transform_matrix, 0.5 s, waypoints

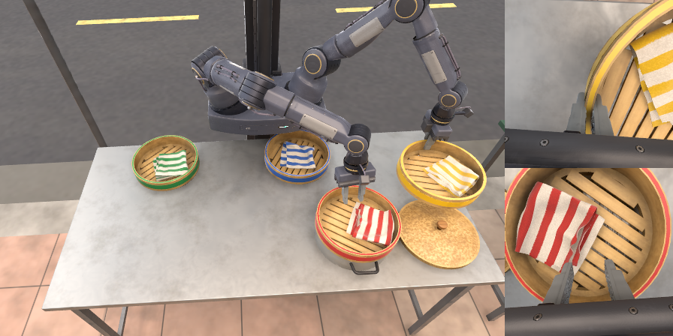R 534 242 912, 22 8 -97, 8 -99 -7, 39. L 321 565 911, 0 0 -100, 100 -6 0, 6. Base. Camera 1144 -93 1796, -65 2 -76, 6 100 -2
right matrix: 0.972 0.085 0.220 0.534 0.068 -0.994 0.084 0.242 0.226 -0.067 -0.972 0.912; gripper: 0.039
left matrix: 0.059 0.998 0.000 0.321 0.998 -0.059 0.003 0.565 0.003 0.000 -1.000 0.911; gripper: 0.006
base: 0.000 0.000 0.000

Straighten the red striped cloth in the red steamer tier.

right matrix: 0.879 0.396 0.268 0.557 0.363 -0.917 0.164 0.279 0.310 -0.047 -0.949 0.903; gripper: 0.041
left matrix: 0.059 0.998 0.009 0.321 0.998 -0.059 0.003 0.565 0.004 0.009 -1.000 0.912; gripper: 0.000
